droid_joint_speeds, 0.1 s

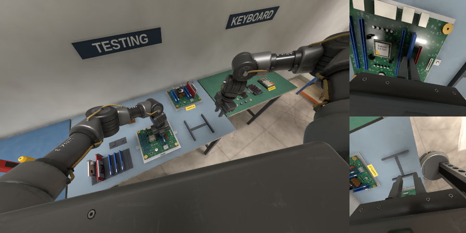R joints 96 50 -115 117 -70 -5 58, 441 -339 268, 0 0 -100, -99 -13 0, 28. L joints 61 -4 -101 58 -67 -20 -18, 477 5 55, 0 0 -100, 20 -98 0, 5. Torso joints 931. Base. Camera 117 -14 813, 53 -11 -84, -20 -98 0

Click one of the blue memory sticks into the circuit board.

[0.00, 0.01, 0.00, 0.02, 0.00, -0.01, 0.01, 0.74, 0.00, 0.00, 0.00, 0.02, 0.00, -0.01, 0.01, 0.82, 0.002, 0.000, 0.000, 0.00]
